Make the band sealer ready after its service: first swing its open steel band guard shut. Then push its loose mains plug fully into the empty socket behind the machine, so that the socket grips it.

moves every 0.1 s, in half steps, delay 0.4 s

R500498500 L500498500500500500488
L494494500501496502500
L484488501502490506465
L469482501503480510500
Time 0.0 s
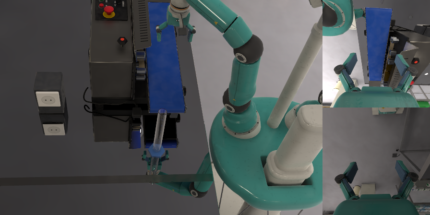C552 R694773630500600500400500492096e708743565 L537754522500600500400500491096e593727490

L455476504504474511460
L447472506505470515469
L445470507505468517465
L445470505505466517500
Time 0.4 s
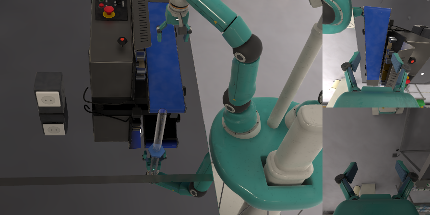C552 R694773630500600500400500492096e708743565 L534752522496600501401496484067e592727491

L444474503505466517488
L443484505505466517500
L443492505505466517495
L445496505505466517500
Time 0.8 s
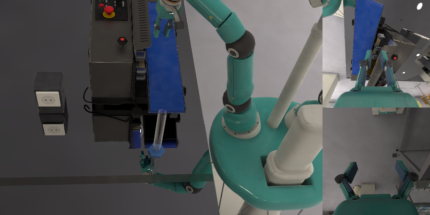C552 R694773630500600500400500492096e708743565 L523746524485599502409487461018e585728496

L445498505505468517494
L447502504505470517500
L449506504505470515500
L459522502503478510500
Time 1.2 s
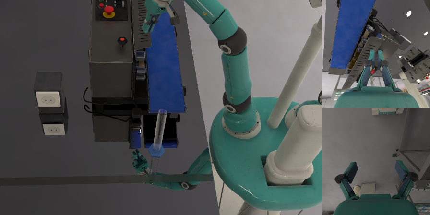C552 R694773630500600500400500492096e708743565 L509744525471596500426478437004e580729500

L473546500
L487558498501498502500
L497554497
L506544500
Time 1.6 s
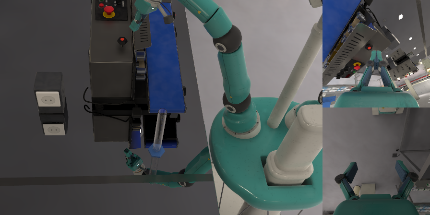C552 R694773630500600500400500492096e708743565 L500747526464593497440474424000e577730503

L517532501
L528518502
L536508501
L543506503
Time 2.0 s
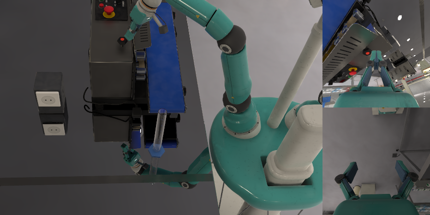C552 R694773630500600500400500492096e708743565 L499759526463593497441474424000e582728500

L545508503
L545512503
L543516503
L537522503
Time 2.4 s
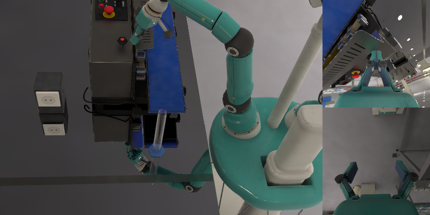C552 R694773630500600500400500492096e708743565 L506762527462592497441473424000e588727495

L528526504
L520526502
L513524502
L507522502
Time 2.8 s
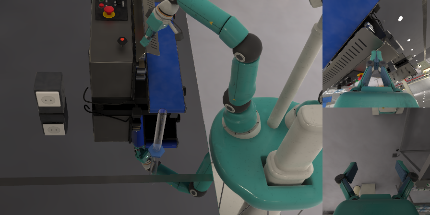C552 R694773630500600500400500492096e708743565 L514765527462592497441473424000e593728489

L503520501
L498516501
hold
hold
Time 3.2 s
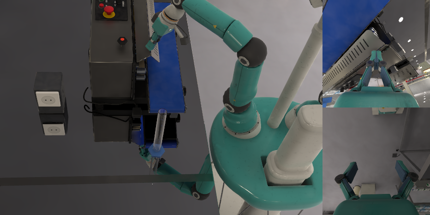C552 R694773630500600500400500492096e708743565 L518770528462593497441473424000e596728486

hold
hold
L490506501
hold
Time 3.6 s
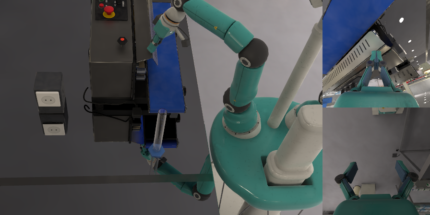C552 R694773630500600500400500492096e708743565 L519771528463593497441474424000e596728486

L489508499
L489508499
L489508499
L487508500
hold
L485508500
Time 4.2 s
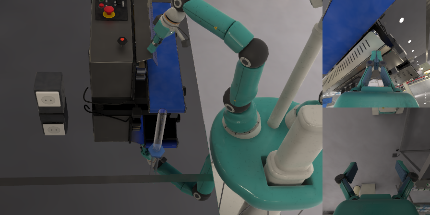C552 R694773630500600500400500492096e708743565 L519772528463593497441474424000e596728486

hold
L496504499
L497504499
L497504499
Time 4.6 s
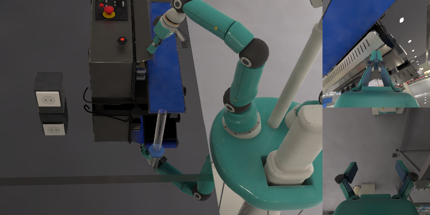C552 R694773630500600500400500492096e708743565 L519773528463593497441474424000e596728486

hold
L496502499
L496504499
L496504499
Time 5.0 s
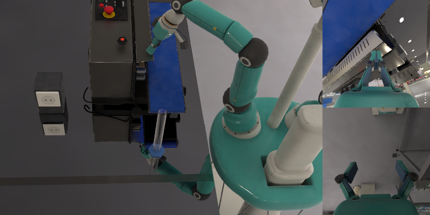C552 R694773630500600500400500492096e708743565 L518774528463593497441474424000e597728486

L496504499
L497504499
L497504499
L497504499
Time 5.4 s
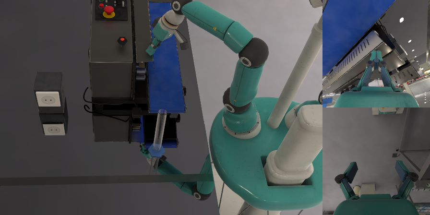C552 R694773630500600500400500492096e708743565 L518775528463593497441474424000e597728486

hold
L497502499
L497504499
hold
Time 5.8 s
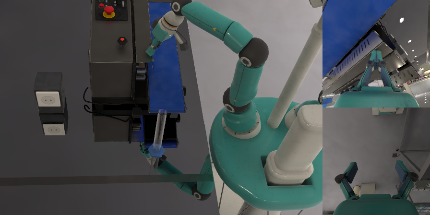C552 R694773630500600500400500492096e708743565 L518776528463593497441474424000e597728486

L497502499
L497504499
L497504499
hold
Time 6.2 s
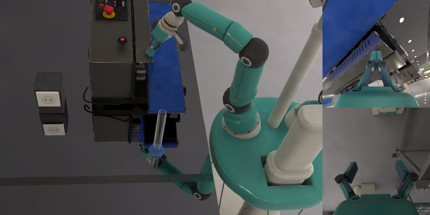C552 R694773630500600500400500492096e708743565 L518777528463593497441474424000e597728486

hold
hold
L497504499
L497506499
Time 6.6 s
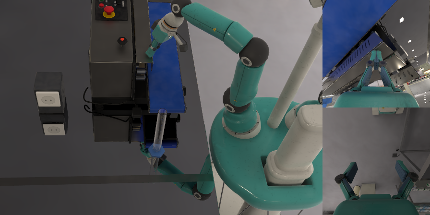C552 R694773630500600500400500492096e708743565 L518777528463593497441474424000e597728486

L497508499
L497510499
L497498499
hold
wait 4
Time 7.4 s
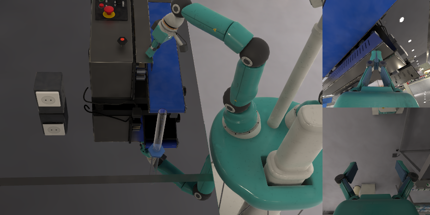C552 R694773630500600500400500492096e708743565 L518777528463593497441474424000e597728486

L498490482500496494500
L497480463500490487510
L493472445500482481508
L492470435500478475520
L492480433499476471500
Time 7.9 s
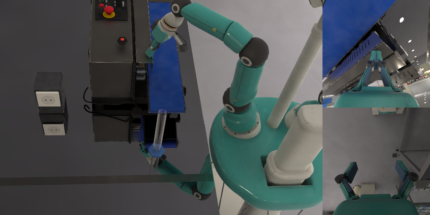C552 R694773630500600500400500492096e708743565 L518776526464593496441474423000e597728487

L491496438499476471524
L490510442499476471500
L490520449499474471524
L488532456499474471500
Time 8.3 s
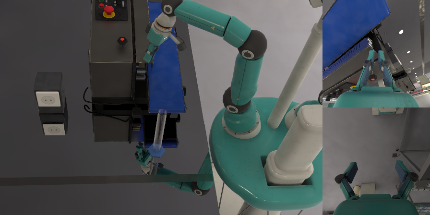C552 R694773630500600500400500492096e708743565 L517771514482598493450484415011e594726496

L488544462499474469503
L487552466499476469500
L487560473499476471500
L485566480499474471500
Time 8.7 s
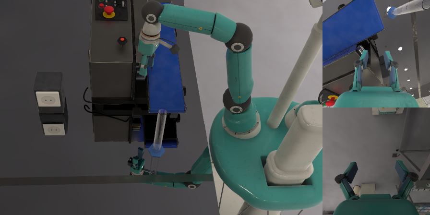C552 R694773630500600500400500492096e708743565 L514776503505600492464494407045e582728503

L485570486499474471500
L482576491499476471500
L480580496501476470500
L479582500501474470500
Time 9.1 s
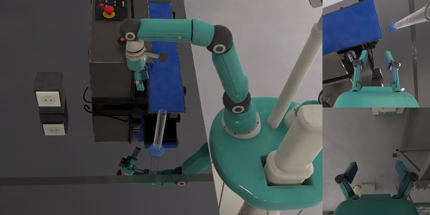C552 R694773630500600500400500492096e708743565 L512788497528596495481500402046e567734503

L477584505499474471500
L476582510500476473500
L477576514500478475500
L483558512500482479500
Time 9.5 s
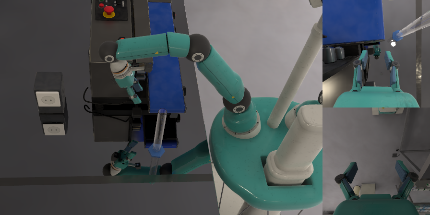C552 R694773630500600500400500492096e708743565 L508805496549587502500502400046e550746501

L488538508500488485500
L493518504
hold
hold
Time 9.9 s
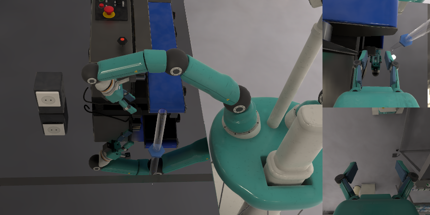C552 R693773630500600500400500492096e708743565 L503822499564576511517500401046e536762499

hold
hold
hold
L499496498
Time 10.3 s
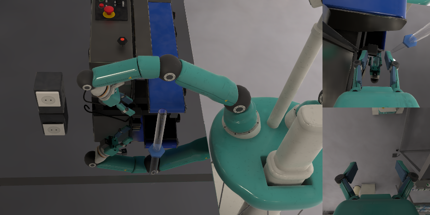C552 R694773630500600500400500492096e708743565 L502824499566574512519500402046e534765499

hold
hold
hold
L504510507502502499500
L511522513502506499500
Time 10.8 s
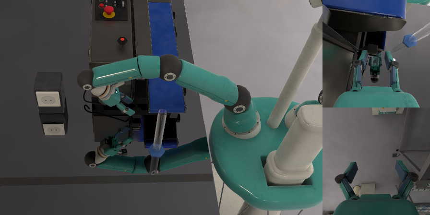C552 R694773630500600500400500492096e708743565 L502824499565575512519500402046e534765499

L512528517502508499500
L511528513503506501500
L511528507501504502500
L509524503500502500500
L507522502
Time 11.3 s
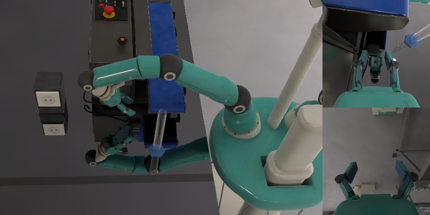C552 R694773630500600500400500492096e708743565 L503828502566574511515501401046e534765500

L507520502
L504512501
L502502499
hold
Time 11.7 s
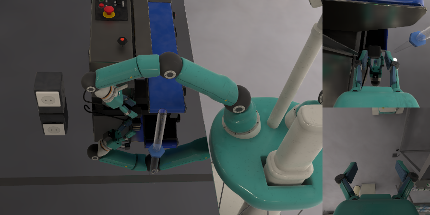C552 R694773630500600500400500492096e708743565 L505833503566574510514501401046e534765501

L499498498500500500460
L499498498500500500460
L502498499500500500460
hold
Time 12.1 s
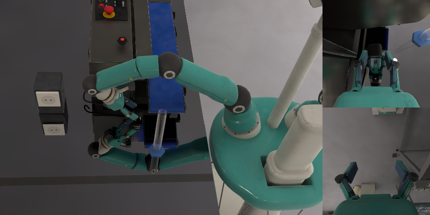C552 R694773630500600500400500492096e708743565 L506836503566574510514501401046e534765501

L500496500500500500462
hold
hold
hold
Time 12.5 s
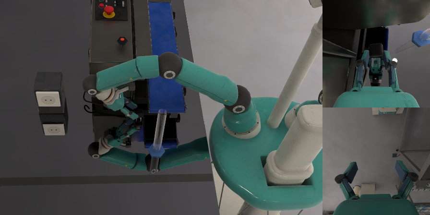C552 R694773630500600500400500492096e708743565 L506835503566574510514501401022e534764501

L502502499
hold
hold
hold
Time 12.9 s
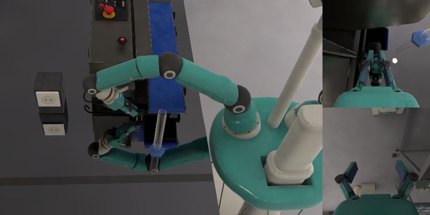C552 R694773630500600500400500492096e708743565 L506835503566574510514501401009e534765501

hold
L498498501500500500524
L495490497500500500540
L490480495500500500540
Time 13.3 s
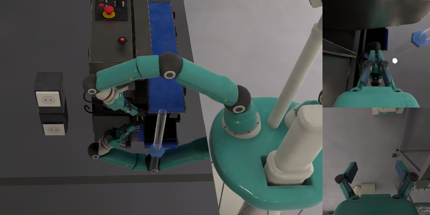C552 R694773630500600500400500492096e708743565 L506835503566574510514501401005e534765501

L486466488500500500540
L485462478500500500540
L484464469
L487470466
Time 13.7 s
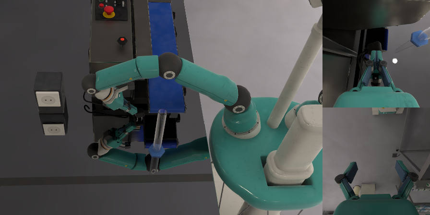C552 R693773630500600500400500492096e708743565 L505833502566574510514501401009e534765501

L491478471
L497488482
hold
hold
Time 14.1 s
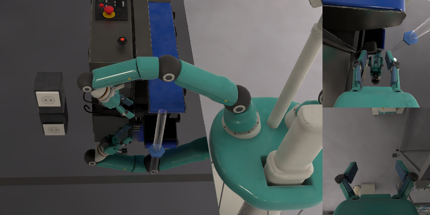C552 R694773630500600500400500492096e708743565 L501826497566574510514502401049e533767498

hold
hold
L505510509508498504500
L512524519517494507500
L518530524521492508500
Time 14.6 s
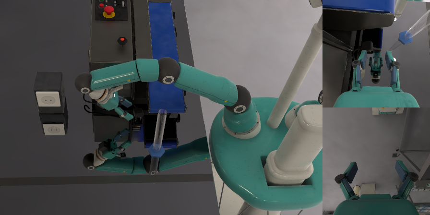C552 R694773630500600500400500492096e708743565 L501824495566574510514501401049e532767497

L516530524521492508500
L515530522519494507500
L514528519514496504500
L514524512507498502500
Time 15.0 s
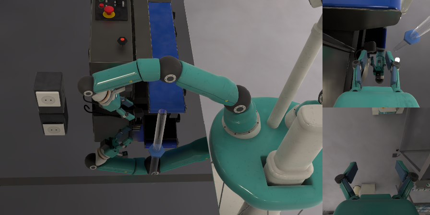C552 R694773630500600500400500492096e708743565 L503829498563575520517512402049e535764497

L513522508
L513520507
L512518505
L507510502
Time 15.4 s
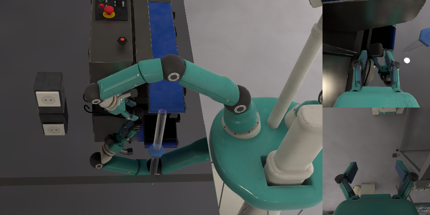C552 R694773630500600500400500492096e708743565 L506835502560575529519522404049e536762496

hold
hold
hold
hold
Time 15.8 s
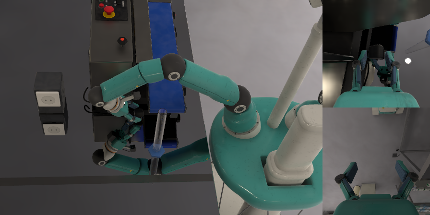C552 R694773630500600500400500492096e708743565 L509839503560575529519522404049e536761496

hold
L502498499500500500460
L502498499500500500460
L500498500500500500460
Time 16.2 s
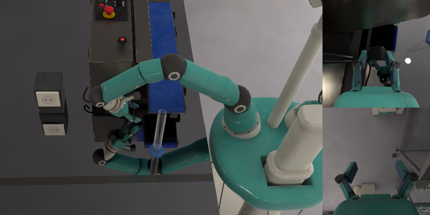C552 R694773630500600500400500492096e708743565 L509839503560575529519522404049e536761497

hold
L500498500502500499490
L500498500502500499490
L499498498500500500490
hold
